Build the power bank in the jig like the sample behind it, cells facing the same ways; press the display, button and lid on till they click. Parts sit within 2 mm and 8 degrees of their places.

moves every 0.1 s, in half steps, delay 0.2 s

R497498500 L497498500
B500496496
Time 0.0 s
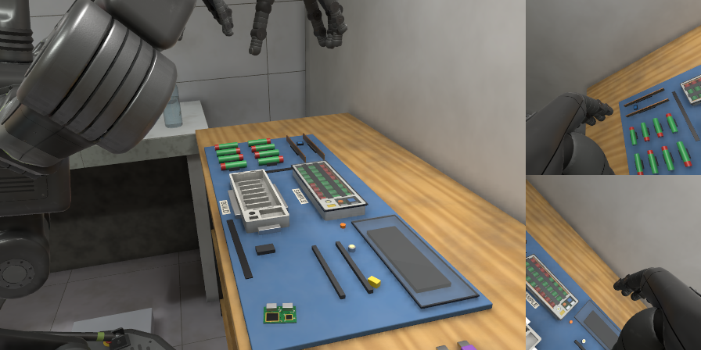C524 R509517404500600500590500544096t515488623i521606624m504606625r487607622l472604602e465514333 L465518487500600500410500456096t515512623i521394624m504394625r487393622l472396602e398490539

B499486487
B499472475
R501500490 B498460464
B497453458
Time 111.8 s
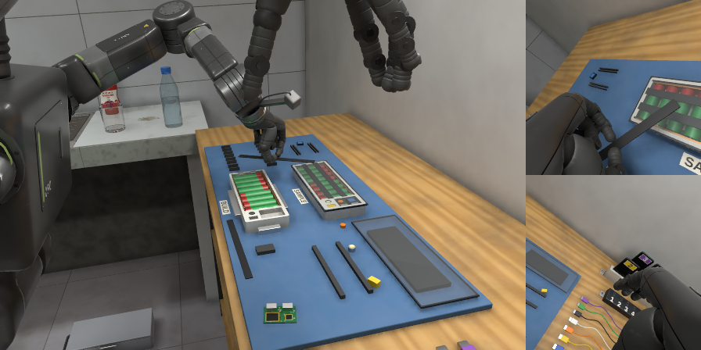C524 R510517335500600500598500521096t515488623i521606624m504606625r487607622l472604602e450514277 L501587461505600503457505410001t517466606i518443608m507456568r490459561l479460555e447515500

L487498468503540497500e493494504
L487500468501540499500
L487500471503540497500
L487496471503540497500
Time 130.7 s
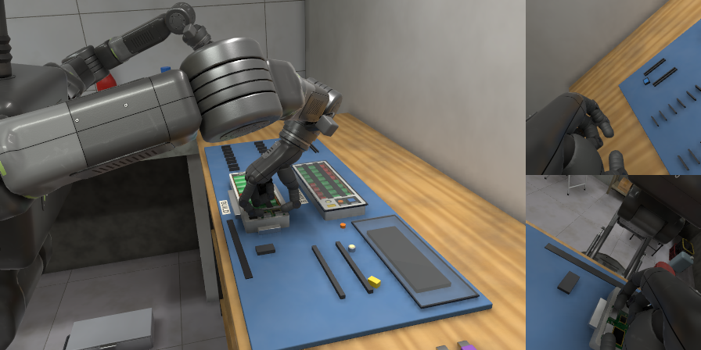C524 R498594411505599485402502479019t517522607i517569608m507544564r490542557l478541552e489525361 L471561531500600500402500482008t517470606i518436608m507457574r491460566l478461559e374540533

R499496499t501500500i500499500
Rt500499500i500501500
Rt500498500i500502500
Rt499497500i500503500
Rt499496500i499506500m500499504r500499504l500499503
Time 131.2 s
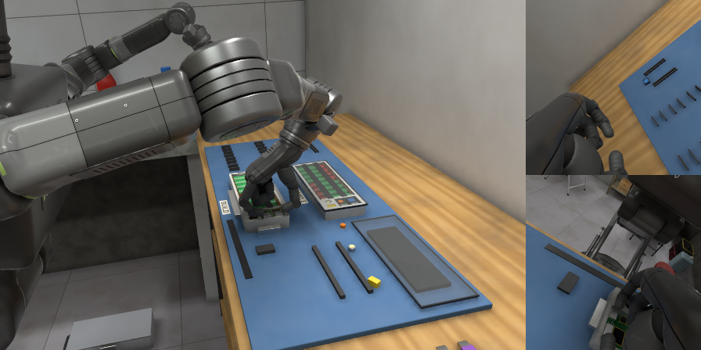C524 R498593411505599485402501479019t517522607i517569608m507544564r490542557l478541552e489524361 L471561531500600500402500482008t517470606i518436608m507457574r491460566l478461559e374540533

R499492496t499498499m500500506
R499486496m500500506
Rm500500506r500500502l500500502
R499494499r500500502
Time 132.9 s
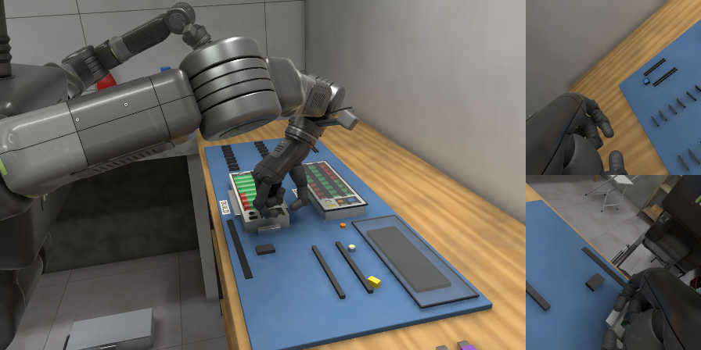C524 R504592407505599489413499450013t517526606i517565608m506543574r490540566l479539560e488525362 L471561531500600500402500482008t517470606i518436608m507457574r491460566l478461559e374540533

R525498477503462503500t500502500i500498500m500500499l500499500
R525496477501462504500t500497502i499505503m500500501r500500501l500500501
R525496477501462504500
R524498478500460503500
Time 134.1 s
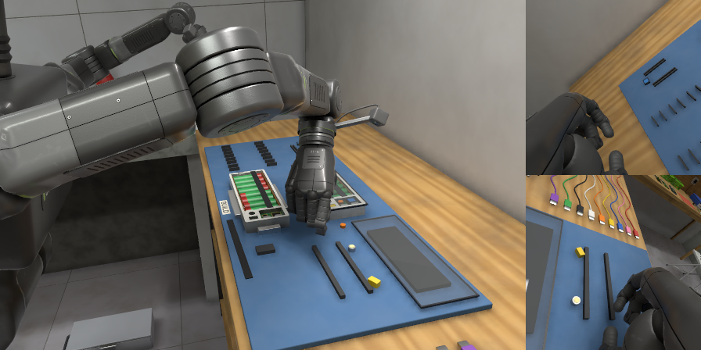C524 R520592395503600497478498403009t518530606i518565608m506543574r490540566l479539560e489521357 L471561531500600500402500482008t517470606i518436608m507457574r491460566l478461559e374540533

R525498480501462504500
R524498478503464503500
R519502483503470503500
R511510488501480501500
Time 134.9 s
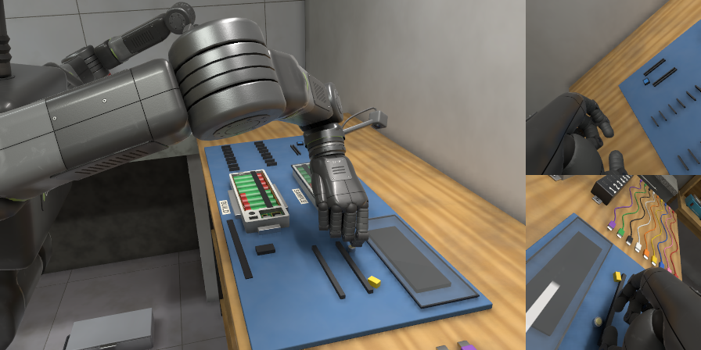C524 R529593389500600500521500402009t518530606i518565608m506543574r490540566l479539560e489519348 L471561531500600500402500482008t517470606i518436608m507457574r491460566l478461559e374540533

hold
hold
R506508500
R511518500500502500500
R510524498
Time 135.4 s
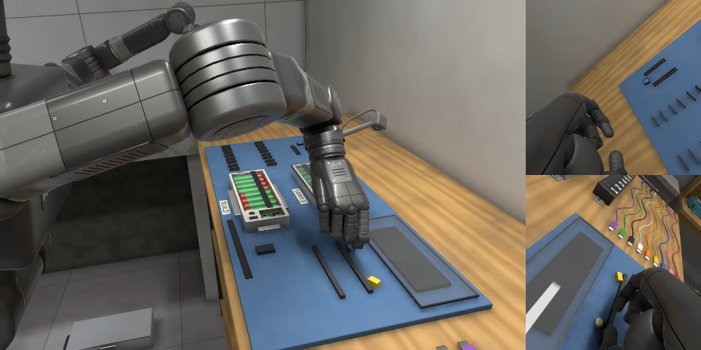C524 R529594388500600500522500402009t518530606i518565608m506543574r490540566l479539560e489519348 L471561531500600500402500482008t517470606i518436608m507457574r491460566l478461559e374540533

R504522499
R499514499
hold
R499498499
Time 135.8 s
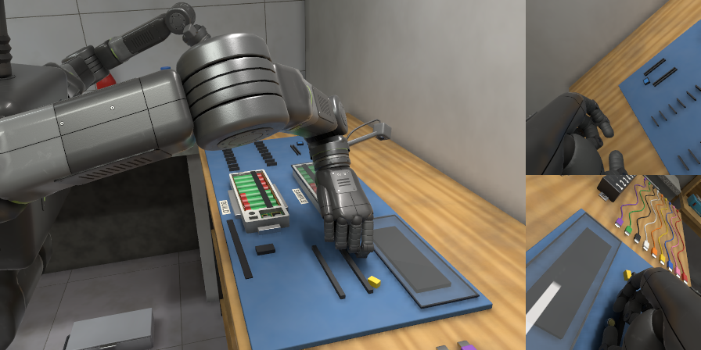C524 R531599389500600499521499402009t518530606i518565608m506543574r490540566l479539560e490523349 L471561531500600500402500482008t517470606i518436608m507457574r491460566l478461559e374540533

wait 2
Rt500505500i500495500
hold
Ri501495500
Ri501495500
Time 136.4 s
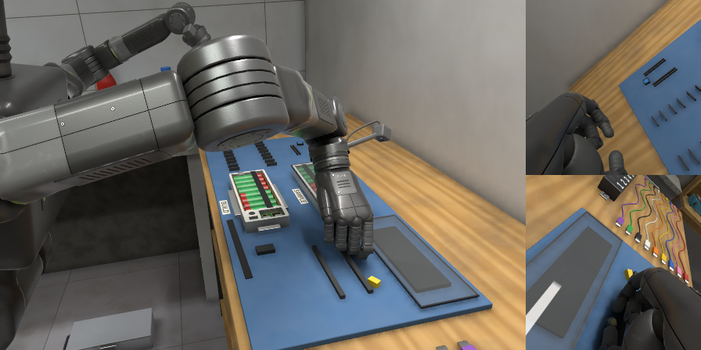C524 R531599389500600499521499402008t518530606i518564608m506543574r490540566l479539560e490523350 L471561531500600500402500482008t517470606i518436608m507457574r491460566l478461559e374540533

Rt500501500i501495500
Rt500501500i500495500
Rt500499500i500499499
Rt500501499i500498498m500500498r500500498l500500498
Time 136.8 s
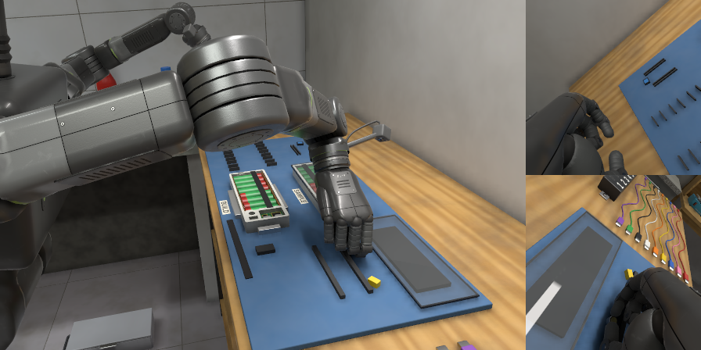C524 R531599389500600499521499402001t518535606i519558608m506543574r490540566l479539560e490523350 L471561531500600500402500482008t517470606i518436608m507457574r491460566l478461559e374540533

Rm500500497r500500497
Rt500503499i500497499m500500497l501500497
Rm500500497r500500497
Rm500500497l501501498
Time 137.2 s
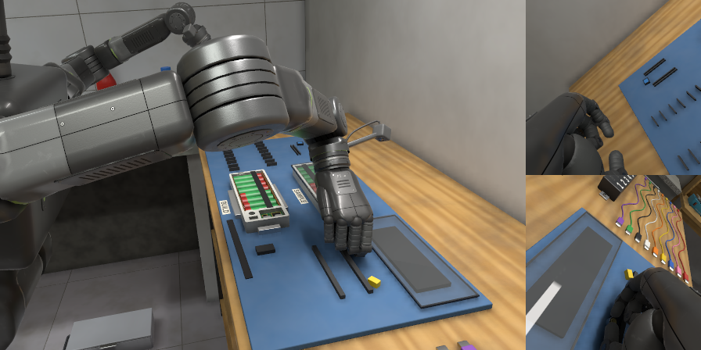C524 R531599389500600499521499402001t517534606i518557608m506543572r490540564l478539558e490523349 L471561531500600500402500482008t517470606i518436608m507457574r491460566l478461559e374540533

Rm500500497r500501498l500501498
Rr500501498
hold
R499498499
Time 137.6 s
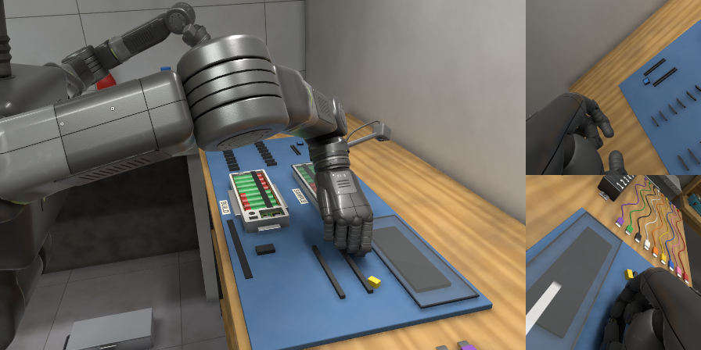C524 R531599389500600499521499402001t517534606i518557608m506543568r490541561l479540555e490523349 L471561531500600500402500482008t517470606i518436608m507457574r491460566l478461559e374540533

R499496499
R499492499
R499480499
R494468500503498500500
R478456509506488500500
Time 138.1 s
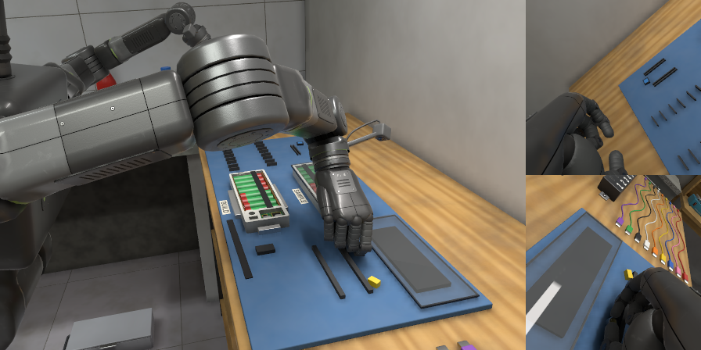C524 R531598389500600499521499402001t517534606i518556608m506543568r490541560l479540555e490523350 L471561531500600500402500482008t517470606i518436608m507457574r491460566l478461559e374540533

R455456521507476501500e488458483
R440468531507468501500e487458487
R433486535507464501500
R431498537510464501500
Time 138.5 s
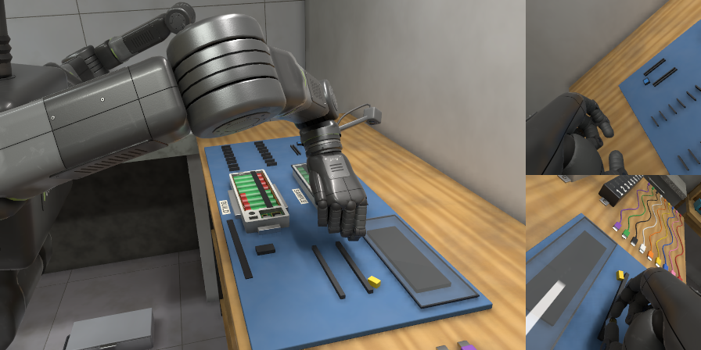C524 R527591391500600502528502404001t517534606i518556608m506543568r490541560l479540555e489517347 L471561531500600500402500482008t517470606i518436608m507457574r491460566l478461559e374540533

R433500538511464503500
R431498537511462503500
R431498537510462501500
R430498538510462501500
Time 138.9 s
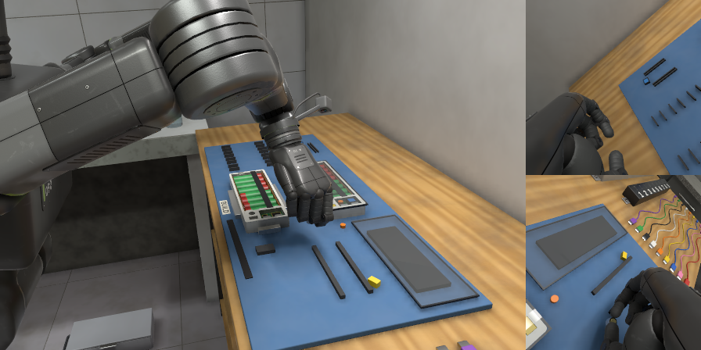C524 R513590399498600508552508415001t517534606i518556608m506543568r490541560l479540555e487512345 L471561531500600500402500482008t517470606i518436608m507457574r491460566l478461559e374540533

R431498539510464501500
R434498537510464501500
R438500532509466503500
R454506522507476501500
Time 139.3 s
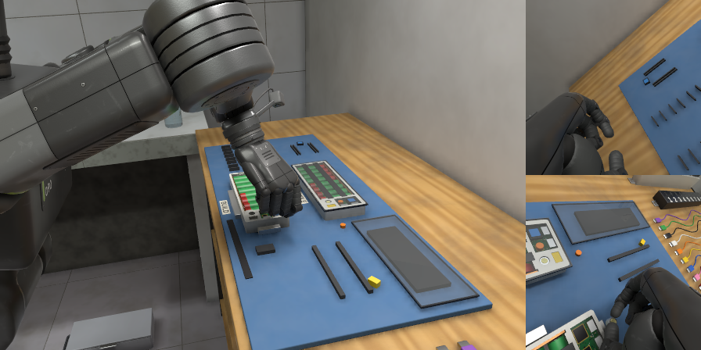C524 R499590408494599514572514432001t517534606i518556608m506543568r490541560l479540555e486510345 L471561531500600500402500482008t517470606i518436608m507457574r491460566l478461559e374540533

R473512513504486501500
R487510504
hold
hold
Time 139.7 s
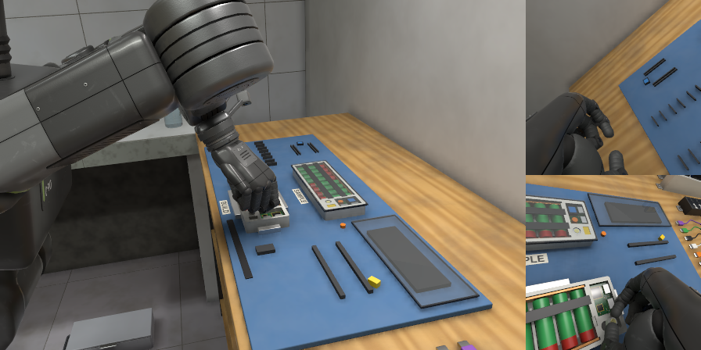C524 R490591413491598517583517447001t517534606i518556608m506543568r490541560l479540555e486511347 L471561531500600500402500482008t517470606i518436608m507457574r491460566l478461559e374540533

R499498499
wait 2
R501500499501498501500
R501502499
R500502497
R500502497
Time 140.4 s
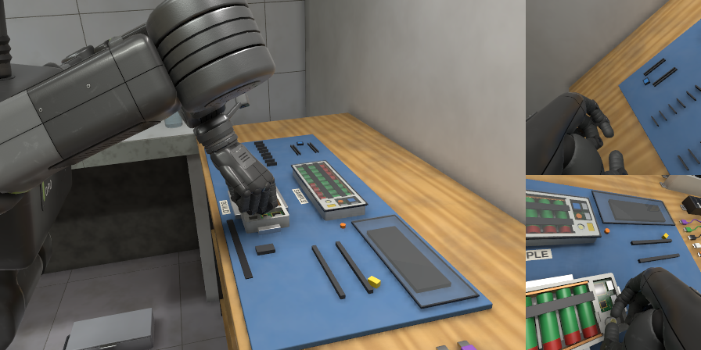C524 R489592414490598517583518448001t517534606i518556608m506543568r490541560l479540555e487511347 L471561531500600500402500482008t517470606i518436608m507457574r491460566l478461559e374540533

hold
R499500496
R499500496
hold
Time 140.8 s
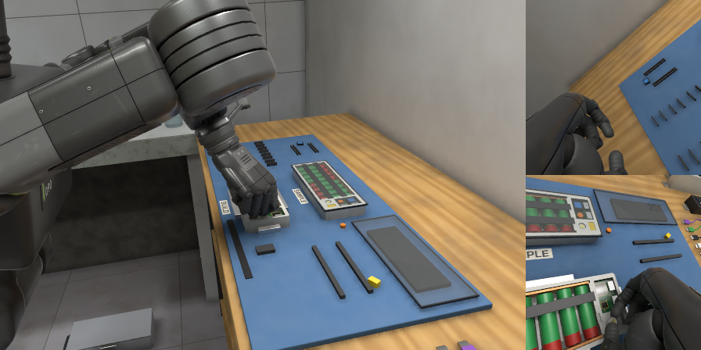C524 R489593413489598517583519448001t517534606i518556608m506543568r490541560l479540555e487512346 L471561531500600500402500482008t517470606i518436608m507457574r491460566l478461559e374540533

R500500497
R499500499494500497500
R497502500486500492500
R497500503479500488500
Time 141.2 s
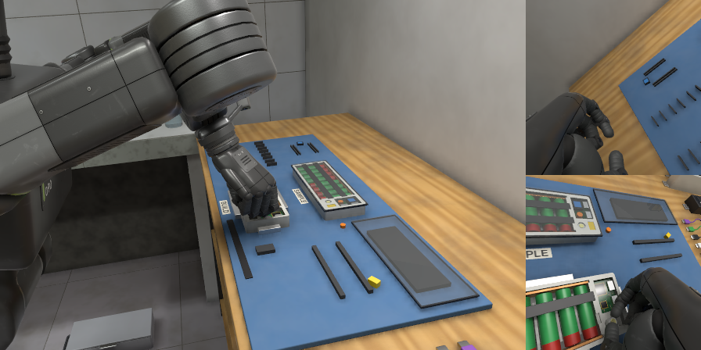C524 R489593413489598518583519448001t517534606i518556608m506543568r490541560l479540555e487512346 L471561531500600500402500482008t517470606i518436608m507457574r491460566l478461559e374540533

R497500503477502486500
R497500500481500488500
R499500499
hold
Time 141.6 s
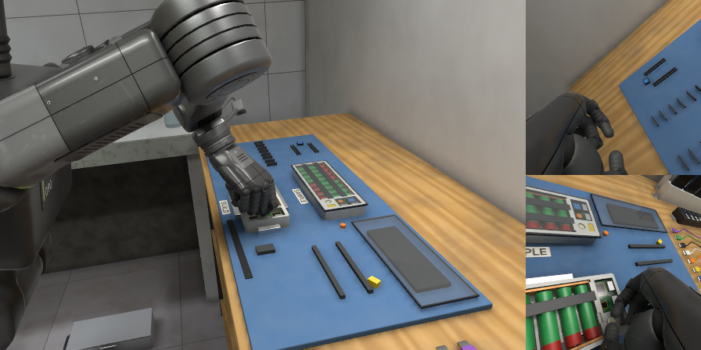C524 R489594413496600505584506446001t517534606i518556608m506543568r490541560l479540555e486511355 L471561531500600500402500482008t517470606i518436608m507457574r491460566l478461559e374540533

hold
R499498499t500501499i500499499
R499496499t500501500i500501500
Rt500499500
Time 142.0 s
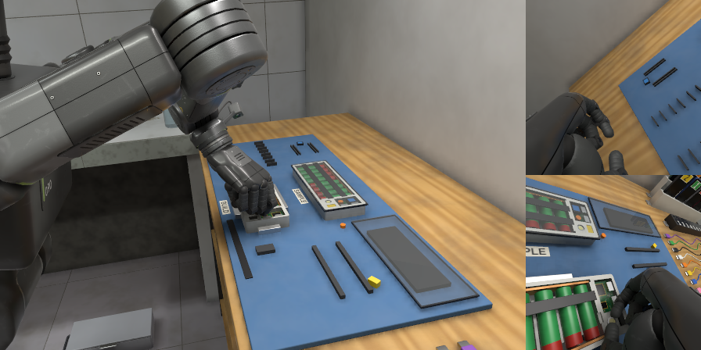C524 R489594413499600501584501446001t517534607i518556608m506543568r490541560l479540555e485510358 L471561531500600500402500482008t517470606i518436608m507457574r491460566l478461559e374540533

Rt500498500i500502500
Rt500496500i499504500m500500501r500500501
R501498496500502500500t500492501i499510499m500500502r500500502l500500502
R508492489500506500500t500492500i499510500l500500503
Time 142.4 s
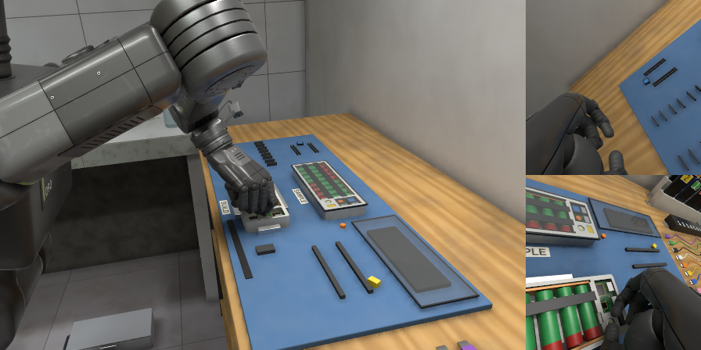C524 R489594413499600501584501446002t517534606i519557608m506543568r490541560l479540555e485510358 L471561531500600500402500482008t517470606i518436608m507457574r491460566l478461559e374540533

R519488474500510500500t500495500i499507500m500500505r500500502
R542488451500518500500r500500502e501488462
R558490431500528500500m500500504r500500502l500500502e503490445
R572492420500534500500r500500502
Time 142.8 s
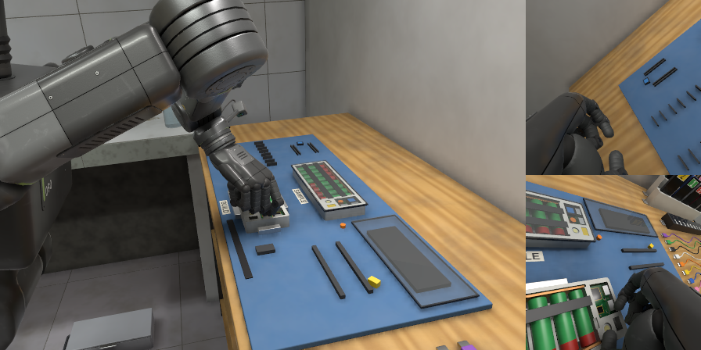C524 R491593411499600501582501443015t517525607i517568608m506543570r490541562l478540557e485510356 L471561531500600500402500482008t517470606i518436608m507457574r491460566l478461559e374540533

R576496415499536499500r500500502
R578500414499536499500l501499501
R578498414499536499500
R576498412499536499500
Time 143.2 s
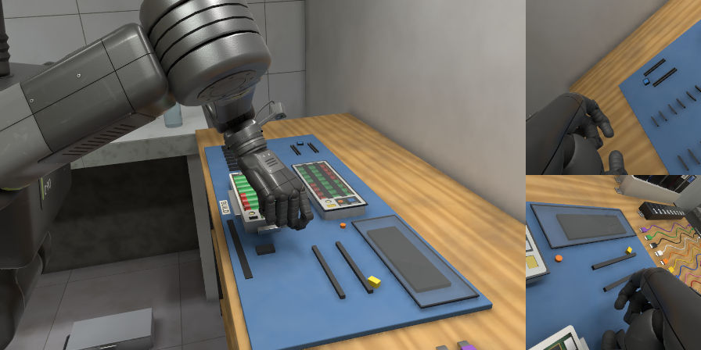C524 R505592396499600501568501427015t517525607i517568608m506543574r490541565l478540559e486509344 L471561531500600500402500482008t517470606i518436608m507457574r491460566l478461559e374539533

R576498412499536499500
R572498417499534499500
R569498422499532499500
R550504443499524499500
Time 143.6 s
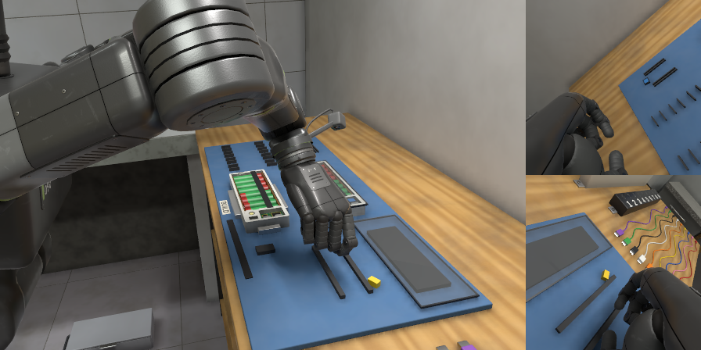C524 R521592379499600500548501412015t517525607i517568608m506543574r490541566l479539560e486512333 L471561531500600500402500482008t517470606i518436608m507457574r491460566l478461559e374539533

R529512464500514497500
R511510486
R503502494
R499498499500500500500
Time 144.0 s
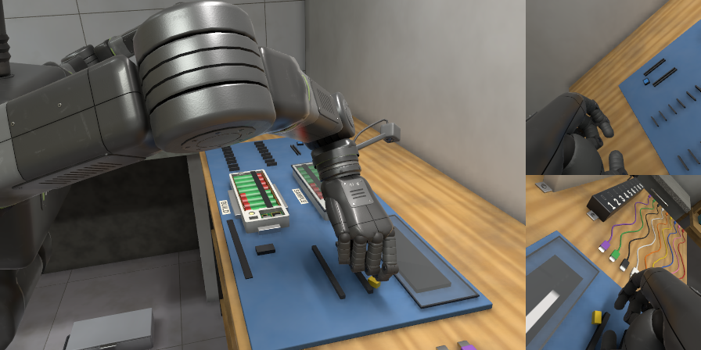C524 R532593367500600500532500405015t517525607i517568608m506543574r490541566l479539560e487516328 L471561531500600500402500482008t517470606i518436608m507457574r491460566l478461559e374539533

hold
hold
R506508500
R513518501500502500500
R510526501
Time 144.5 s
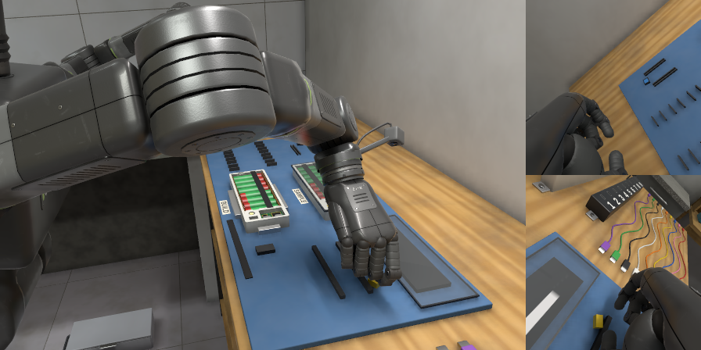C524 R532594367500600500531500405015t517525607i517568608m506543574r490541566l479539560e487516328 L471561531500600500402500482008t517470606i518436608m507457574r491460566l478461559e374539533

R504524499
R500516497
hold
R499498499
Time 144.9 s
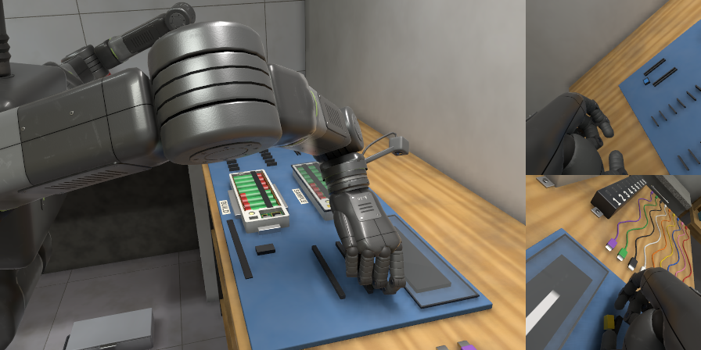C524 R534598367500600499530500405015t517525607i517568608m506543574r490541566l479539560e488519330 L471561531500600500402500482008t517470606i518436608m507457574r491460566l478461559e374539533

hold
hold
Rt501505500i501495500
hold
Ri500495500
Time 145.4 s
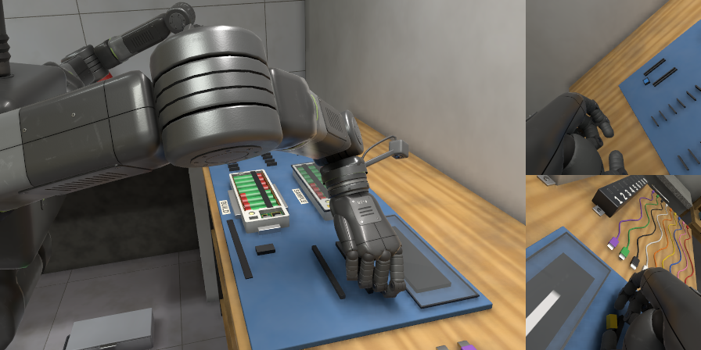C524 R534599367500600500530500405015t517525607i517568608m506543574r490541566l479539560e488520330 L471561531500600500402500482008t517470606i518436608m507457574r491460566l478461559e374539533

Rt500502500i501495500
Ri501495500
Rt500502500i501495500
Ri500499500
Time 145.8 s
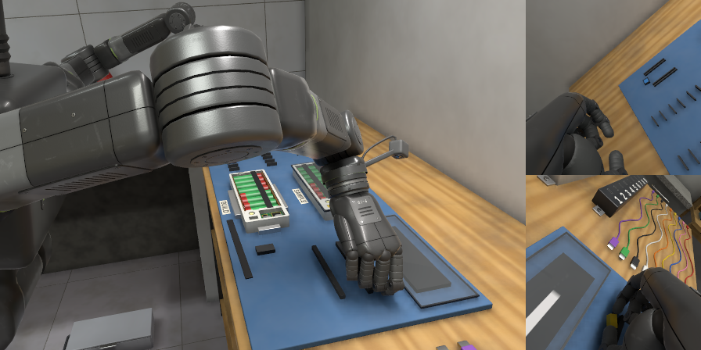C524 R534599367500600500530500405007t518530607i518562608m506543574r490541566l479539560e488520330 L471561531500600500402500482008t517470606i518436608m507457574r491460566l478461559e374539533

Rt500501498i500498498m500500499l500500499
Rt500501498i500497498m500500497r500500497l500500497
Rt500503498i500496498
Rt500502500m500500497r500500497l500500497
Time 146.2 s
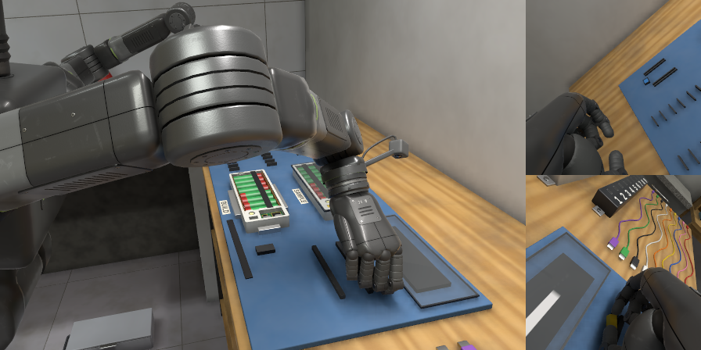C524 R534599367500600500530500405006t518531606i518560608m506543574r490541566l479539559e488520330 L471561531500600500402500482008t517470606i518436608m507457574r491460566l478461559e374539533

Rm500500497r500500497
Rm500500497l500501498
Rr499501498
Rm500501498l500501499
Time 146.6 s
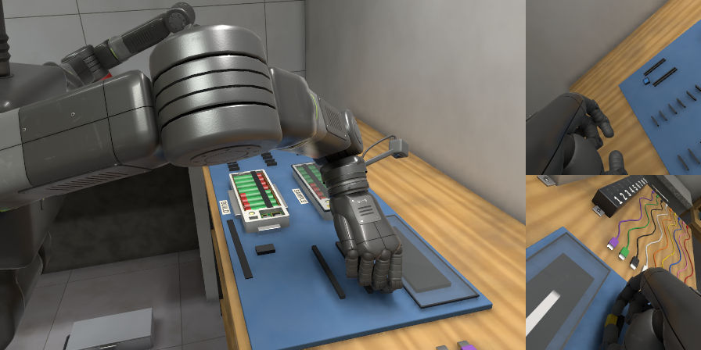C524 R534599367500600500530500405004t518532606i518559608m506543570r490541561l479539556e488519330 L471561531500600500402500482008t517470606i518436608m507457574r491460566l478461559e374539533

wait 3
R500498497
R499494499
R499480499e494482500
R494464500503496500500
R482454513503484500500
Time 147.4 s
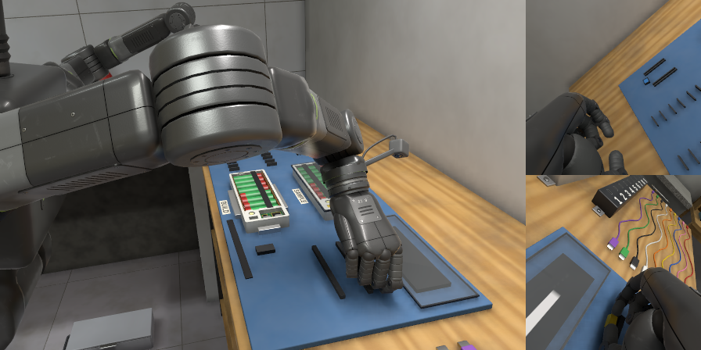C524 R534599367500600500530500405004t518532606i518559608m506544567r490541560l478540555e488519330 L471561531500600500402500482008t517470606i518436608m507457574r491460566l478461559e374539533

R469454526504472501500
R458470535503464503500
R458488538503460503500
R457500539504458501500
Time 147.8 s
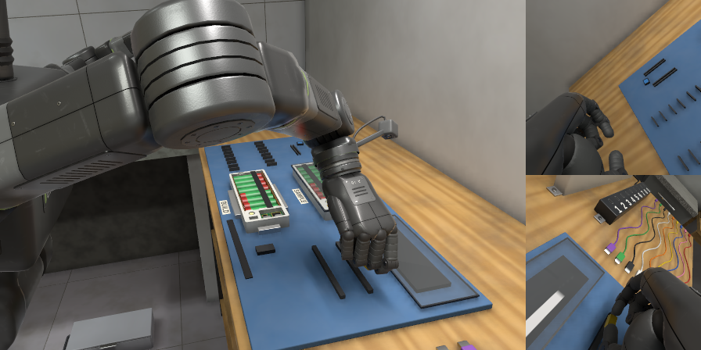C524 R531591370500600501540501408004t518532606i518559608m506544567r490541560l478540555e486513328 L471561531500600500402500482008t517470606i518436608m507457574r491460566l478461559e374540533

R458500538506460503500
R457498539506460503500
R455498538506460503500
R455498538506458503500
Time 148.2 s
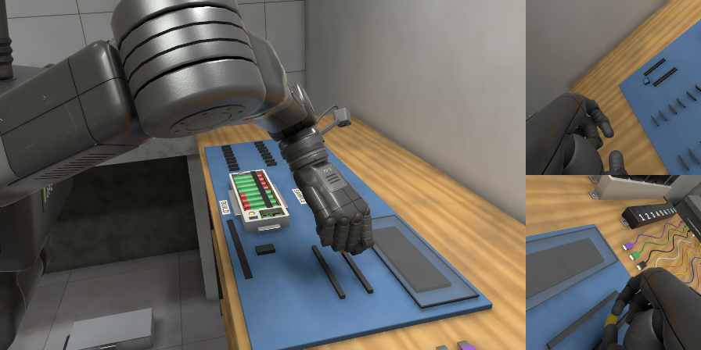C524 R523590378497600503564504423004t518532606i518559608m506544567r490541560l478540555e485511326 L471561531500600500402500482008t517470606i518436608m507457574r491460566l478461559e374540533

R457498539506458503500
R457498539506458503500
R457500539506460503500e497492503
R457498539506460503500
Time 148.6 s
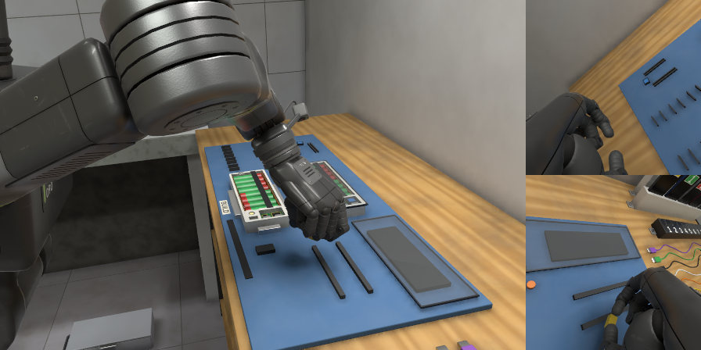C524 R514590387494600506583508445004t518532606i518559608m506544567r490541560l478540555e484510325 L471561531500600500402500482008t517470606i518436608m507457574r491460566l478461559e374540533

R457498539504460501500
R455498538506460503500
R457500539506458503500
R457498539506458503500
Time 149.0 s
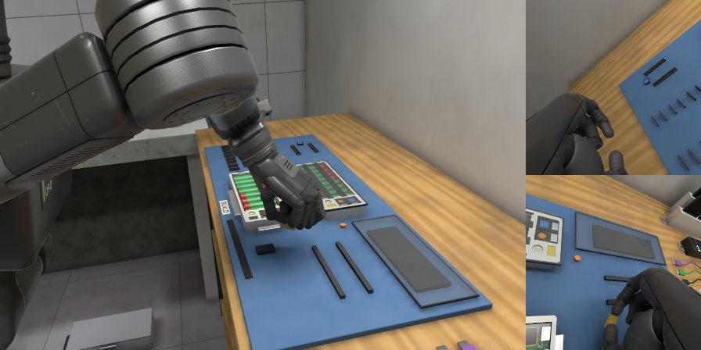C524 R505590395491599507595511471004t518532606i518559608m506544567r490541560l478540555e483509326 L471561531500600500402500482008t517470606i518436608m507457574r491460566l478461559e374540533

R457498539506460503500
R455498538506460503500
R460500536504462501500
R469506526504472501500
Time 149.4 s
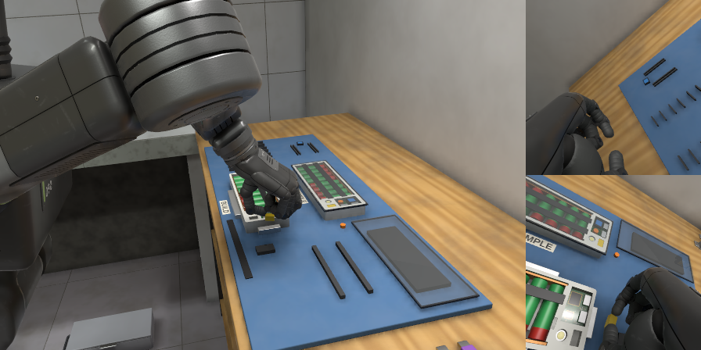C524 R497590403487599507599513500004t518532606i518559608m506544567r490541560l478540555e484509326 L471561531500600500402500482008t517470606i518436608m507457574r491460566l478461559e374540533

R480512514504482501500
R490510504501492501500
hold
hold
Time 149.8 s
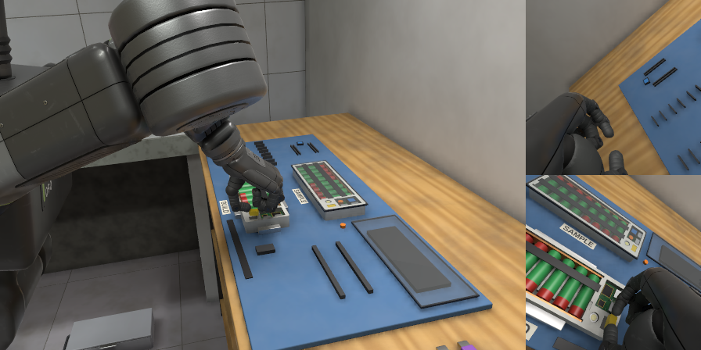C524 R490591409485599506597514520004t518532606i518559608m506544567r490541560l478540555e485511327 L471561531500600500402500482008t517470606i518436608m507457574r491460566l478461559e374540533

hold
R500498497506502503500e497496494
R501498496514506505500e498508476
R501500496516506507500
hold
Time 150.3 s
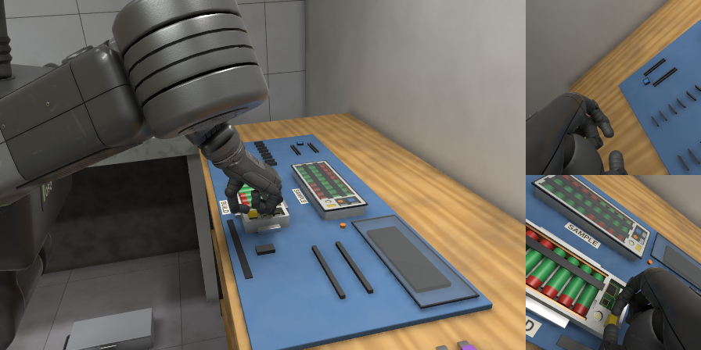C524 R490592410484598507597514521004t518532606i518559608m506544567r490541560l478540555e485511327 L471561531500600500402500482008t517470606i518436608m507457574r491460566l478461559e374540533

R501500499
R501500499
R500500497
R500500497t499502498
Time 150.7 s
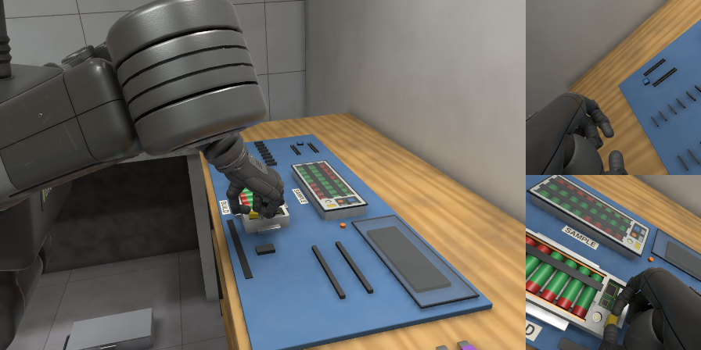C524 R490592409481597514597516520004t518532606i518559608m506544567r490541560l478540555e485514324 L471561531500600500402500482008t517470606i518436608m507457574r491460566l478461559e374540533

R500502497
R500502497
R500502497499500496500
R499502499496500487500
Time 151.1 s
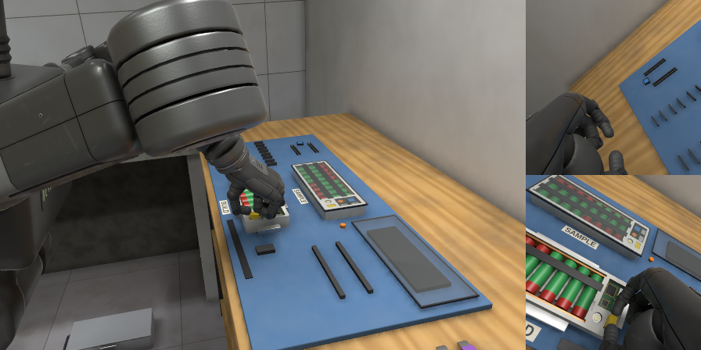C524 R491593409481597514597516520004t518532606i518559608m506544567r490541560l478540555e485514323 L471561531500600500402500482008t517470606i518436608m507457574r491460566l478461559e374540533

R497502500494500480500
R496502499493500479500
R497500500494500483500
R499498499498500490500
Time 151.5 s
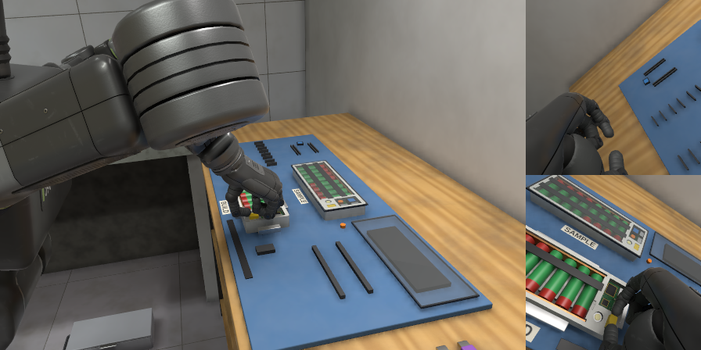C524 R490593409488599512598509519004t518532606i518559608m506544567r490541560l478540555e486513326 L471561531500600500402500482008t517470606i518436608m507457574r491460566l478461559e374540533

R499498499
hold
hold
Rt499501499i500498499
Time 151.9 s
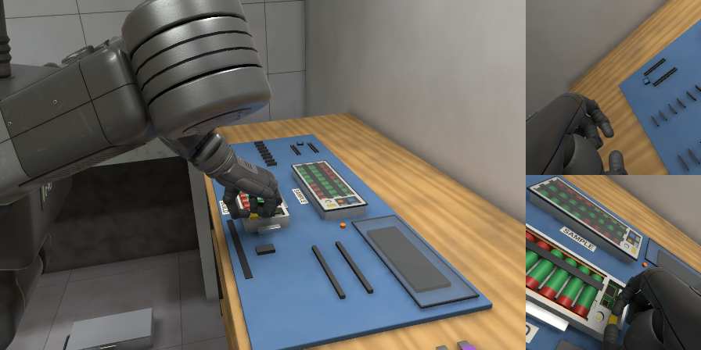C524 R490594409496599510598502519004t518532606i518559608m506544567r490541560l478540555e486512330 L471561531500600500402500482008t517470606i518436608m507457574r491460566l478461559e374540533

R500496497t500501500i500499500
Rt500499500i500501500
Rt500498500i500502500
Rt500497500i500503500
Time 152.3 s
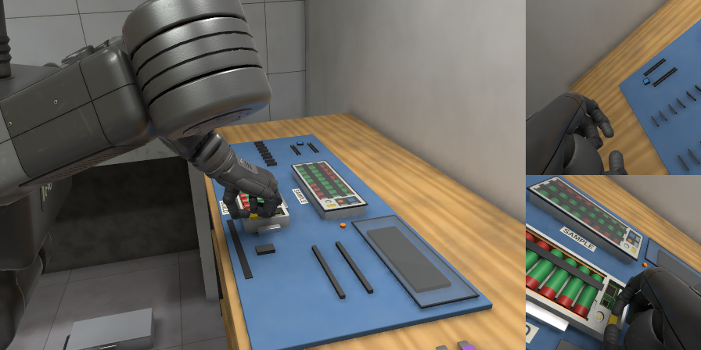C524 R490594409496599509598502519004t517532606i518559608m506544567r490541560l478540555e486512330 L471561531500600500402500482008t517470606i518436608m507457574r491460566l478461559e374540533

Rt500496500i499506500m500500502r500500502l500500501
R499492499t500498500m500499504l501499503
R497486497m500499505l501499504
R499488499499500499500m500500504r500500502l501499503
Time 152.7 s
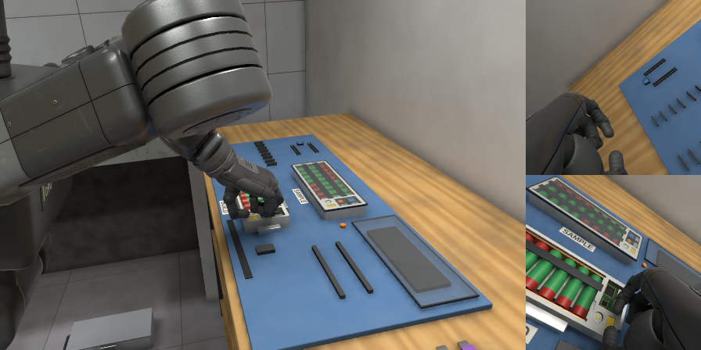C524 R491594409496599509598502519009t518529606i518562608m506544567r490541560l478540555e486512330 L471561531500600500402500482008t517470606i518436608m507457574r491460566l478461559e374540533

R499494499m500500503r500500502l500500502
Rr500500502
Rr500500502l500500501
hold
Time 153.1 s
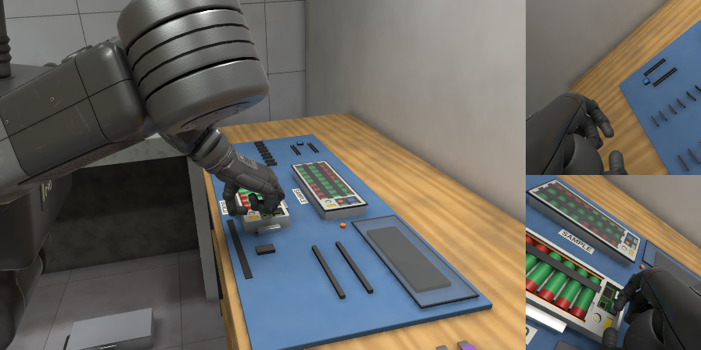C524 R491592409497600509598502519011t518528606i517566608m506543573r490541563l479539559e485511330 L471561531500600500402500482008t517470606i518436608m507457574r491460566l478461559e374540533

R494498492t500502499i500498499r500499501
R487498479497498500500t500504498i501496498m500500498r500499499l501500498
R478500459491496497500t500501500i500498500m500500501r500499501l501500500
R466504440489494495500i500500501e488484475
R466510440489492495500l500500501
